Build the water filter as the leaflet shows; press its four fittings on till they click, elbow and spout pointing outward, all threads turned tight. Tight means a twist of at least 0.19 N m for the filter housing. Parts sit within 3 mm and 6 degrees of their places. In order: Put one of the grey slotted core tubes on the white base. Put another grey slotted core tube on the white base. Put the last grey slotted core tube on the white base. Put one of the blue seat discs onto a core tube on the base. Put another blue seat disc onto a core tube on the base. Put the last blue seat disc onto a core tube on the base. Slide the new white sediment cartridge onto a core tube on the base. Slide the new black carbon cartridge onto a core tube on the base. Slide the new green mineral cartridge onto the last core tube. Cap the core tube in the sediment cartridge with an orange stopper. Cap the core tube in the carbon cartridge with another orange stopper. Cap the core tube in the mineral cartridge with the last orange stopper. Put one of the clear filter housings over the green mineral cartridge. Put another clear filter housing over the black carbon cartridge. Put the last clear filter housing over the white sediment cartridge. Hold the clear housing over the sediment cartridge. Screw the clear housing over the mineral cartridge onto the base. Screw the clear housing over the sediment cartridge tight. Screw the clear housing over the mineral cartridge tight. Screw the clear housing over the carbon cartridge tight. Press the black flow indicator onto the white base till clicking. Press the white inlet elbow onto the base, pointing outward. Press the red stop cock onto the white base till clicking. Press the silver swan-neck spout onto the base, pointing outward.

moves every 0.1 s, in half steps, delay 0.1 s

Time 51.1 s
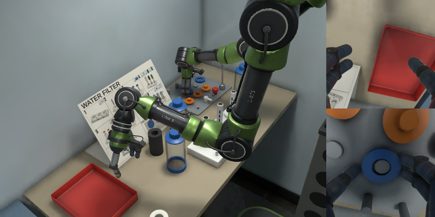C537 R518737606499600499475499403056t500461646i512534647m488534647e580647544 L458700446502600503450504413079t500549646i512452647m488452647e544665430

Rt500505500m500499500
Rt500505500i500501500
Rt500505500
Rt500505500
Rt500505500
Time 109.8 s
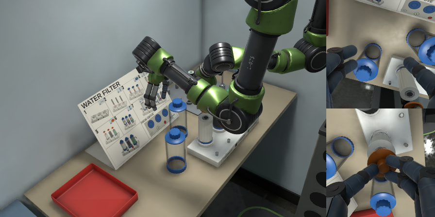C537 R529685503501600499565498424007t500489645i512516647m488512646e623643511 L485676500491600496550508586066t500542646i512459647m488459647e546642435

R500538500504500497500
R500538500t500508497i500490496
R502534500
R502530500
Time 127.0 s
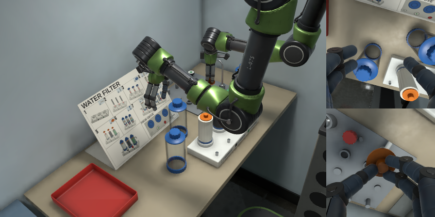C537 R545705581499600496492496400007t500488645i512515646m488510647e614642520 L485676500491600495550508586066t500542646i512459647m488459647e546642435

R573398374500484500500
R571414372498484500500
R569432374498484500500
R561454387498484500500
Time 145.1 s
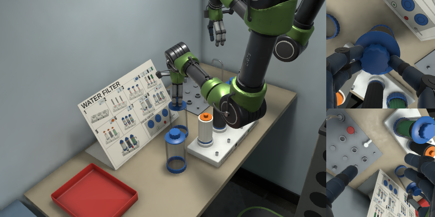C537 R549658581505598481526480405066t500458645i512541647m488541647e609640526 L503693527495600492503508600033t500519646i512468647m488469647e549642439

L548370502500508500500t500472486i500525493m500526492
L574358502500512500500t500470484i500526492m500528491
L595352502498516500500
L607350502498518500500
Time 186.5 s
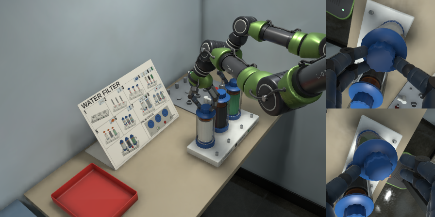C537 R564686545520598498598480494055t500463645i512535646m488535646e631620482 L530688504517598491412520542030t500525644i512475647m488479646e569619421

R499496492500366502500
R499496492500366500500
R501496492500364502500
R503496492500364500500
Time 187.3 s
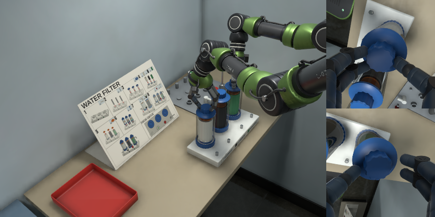C537 R565686545503598520519479596055t500463645i512535646m488535646e625612488 L530688504517598491412520542030t500525644i512475647m488479646e569619421

R503494492500366500500
R505494495500366498500
R505494495500364498500
R504496497500364498500
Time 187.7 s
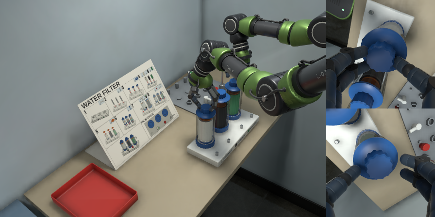C537 R565686545489598517450479584055t500463645i512535646m488535646e622609489 L530688504517598491412520542030t500525644i512475647m488479646e569619421

R504496497500364498500
R503496496500366498500
R503496494500366498500
R503498496500366498500
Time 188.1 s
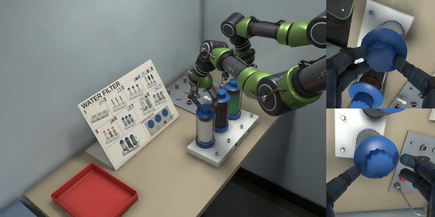C537 R565686545480598506407479530055t500463645i512535646m488535646e621609488 L530688504517598491412520542030t500525644i512475647m488479646e569619421

R502500498502366498500
R500504498502372498500
R500506498502382500500
R501504496502406500500
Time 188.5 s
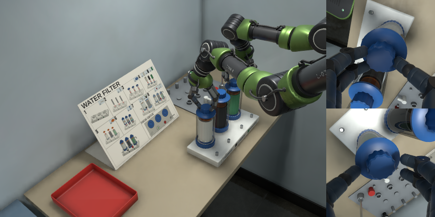C537 R565686545481598491410479461055t500463645i512535646m488535646e623613484 L530688504517598491412520542030t500525644i512475647m488479646e569619421

R501502496502432500500
R501498496502460500500 Lt500482495i500519493
hold
hold
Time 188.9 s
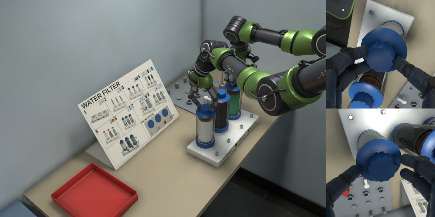C537 R565687545486598485435479427055t500463645i512535646m488535646e625616482 L530688504517598491412520542031t500525644i512475647m488479646e569619421

hold
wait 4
R499496492
hold
hold
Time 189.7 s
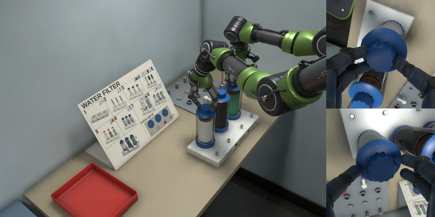C537 R565687545487598484437479425055t500463645i512535646m488535646e625616482 L530688504517598491412520542031t500525644i512475647m488479646e569619421

hold
hold
R499498496500502500500t500505500i500496500m500495500
R497498494500504500500
R497498494500506500500t500505500i500496500m500495500
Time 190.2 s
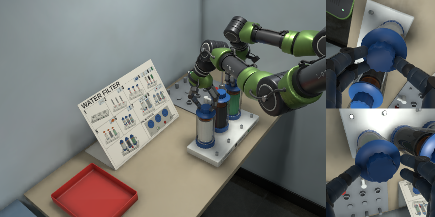C537 R565687545487598484437479425054t500464645i512535646m488535647e625616482 L530688504517598491412520542031t500525644i512475647m488479646e569619421

R499498494500506500500t500505500i500496500m500495500
R499498494500506498500t500505500i500496500m500495500
R501498494500508498500i500496500m500495500
R499498494500508500500t500505500i500496500m500495500
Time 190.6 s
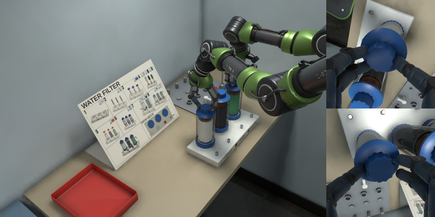C537 R565687545486598485435479427043t500469645i512530646m488528647e624616482 L530688504517598491412520542031t500525644i512475647m488479646e569619421

R501498494500512500500t500505500i500496500m500495500
R501498492500524500500i500496500m500499500
R501500492500544500500t500505500i500496501
R501500490500576500500t500506500i500501501
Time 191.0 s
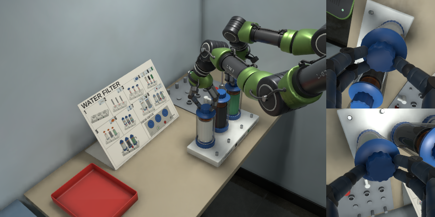C537 R565687545486598486430480431038t500470646i512526646m488525647e624615483 L530688504517598491412520542031t500525644i512475647m488479646e569619421

R501500490500602500500i500501500
R501500490500620500500t500507499
R500500488500630500500t500507499
R500500488500634500500
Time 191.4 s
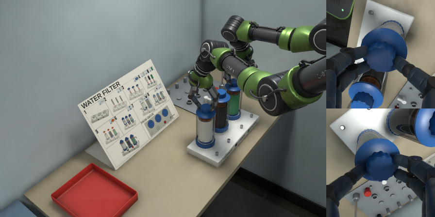C537 R565687545481598494407480470038t500471646i512527647m488526647e622612485 L530688504517598491412519543031t500525644i512475647m488480646e569619421

R498500488498634502500
R497500490498634502500t500507499
R495500489498634502500
R495500491500634502500
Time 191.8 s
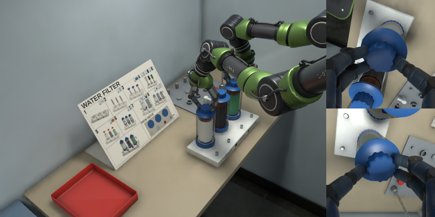C537 R565687544482598508410480538038t500471646i512527647m488526647e620608488 L530688504517598491412519543031t500525644i512475647m488480646e569619421

R495500491500634502500t500506498i500497499m500496499
R495500493500634502500t500514495i500490497m500490497 L497500490500504498500
R495500495500636502500t500522492i500485495m500484495
R495498495500636500500t500522492i500484495m500482494
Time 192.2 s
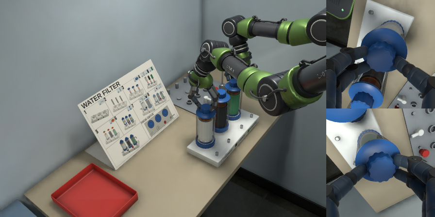C537 R564688544491598518456480588034t500474645i512525646m488525647e621607489 L530688504517598491412519543031t500525644i512475647m488480646e569619421

R495496495500636502500m500483495
R495496495500634502500t500520493i500486496
R497496496500634502500
R497498496500634502500
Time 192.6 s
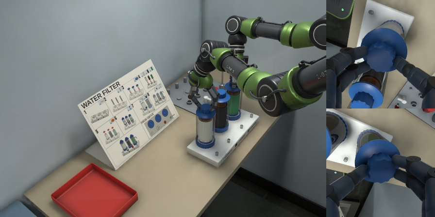C537 R564688544506598519525480595031t500475644i512523645m488525646e624611488 L530688504517598491412519543031t500525644i512475647m488480646e569619421

R499496496500634502500
R501498496500634500500m500481494
R503498492500630500500i500490497m500479493 Li500521492m500513495
R504500488500616500500
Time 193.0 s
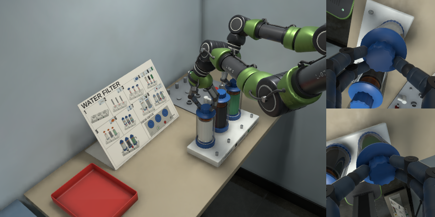C537 R563688545517598511581480556029t500477644i512519645m488527647e627615486 L530688504518598491412520543031t500524644i512474647m488479646e569620420

R504498486500598500500t500516495i500495499m500476492
R500498484500574500500t500516494i500492497m500477493
R498498484500552500500
R494498481500532500500
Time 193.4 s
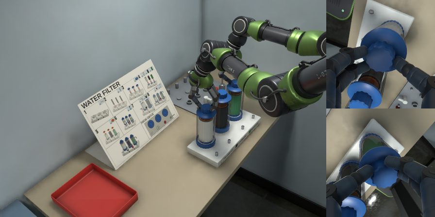C537 R564688546520598500598480505022t500483643i512513643m488530648e630619483 L530688504517598491412520543030t500524644i512475646m488479646e569620420

hold
Rt500511496i500496499
R493498479i500497499
hold
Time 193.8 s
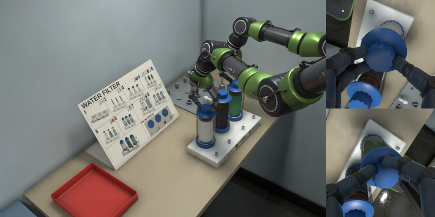C537 R565688546520598498598480492019t500486642i512511643m488532648e630619483 L530688504517598490412520544030t500524644i512475646m488479646e569620420

hold
Rt500505498i500498499m500486497 Lt500491498i500511497m500507498
Rt500499500i500499500m500499500 Lt500501500i500501500m500501500
Rt500498500i500501500m500501500 Lt500502500i500499500m500499500
Rt500497500i500502500m500501500 Lt500503500i500498500m500498500
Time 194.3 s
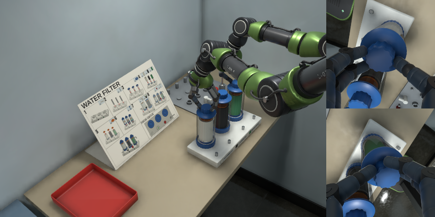C537 R564688546519598498598480492022t500485642i512513643m488535648e630619482 L530688504517598491412520544033t500525645i512473647m488478646e569620420

Rt500496500i500503499m500501499 Lt500503500i500497500m500497500
Rt500489502i500512501m500504499 Lt500508501i500492500m500490500
R498500482t500479503i500525502m500511498 Lt500519501i500487500m500482500
Rt500480503i500531502m500512498 L499498494t500522501m500483499
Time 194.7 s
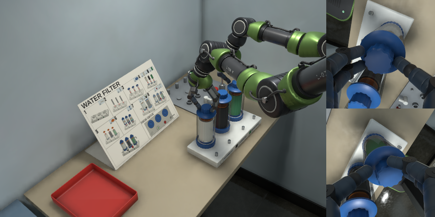C537 R563688546519598498598481491035t500477643i512518643m488541648e630619482 L530688503517598490413520544044t500530645i512468647m488470647e569620420

Rt500485502i500533502m500508499 Lt500510500m500491500
Ri500526501m500499500 Lt500501500m500498500
Ri500504500m500494500 Lt500497500i500499500m500501500
Rt500498500i500492501m500492500
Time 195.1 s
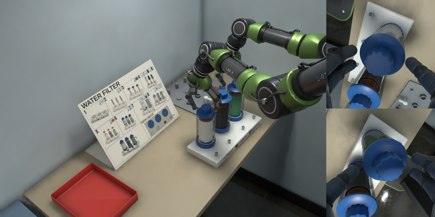C537 R563688543520598498598480491074t500459646i512552646m488548647e630620482 L529688502518598491412520544069t500544645i512459647m488458647e569620420

Ri500489501m500494500 Lm500501500
Lt500499500
Ri500496500
hold
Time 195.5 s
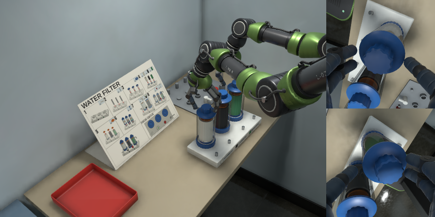C537 R563688544520598497598480491067t500458646i512542647m488542647e630620482 L529688503518598490413520544067t500543645i512459647m488459647e569619420

hold
hold
R503498496
R503496496
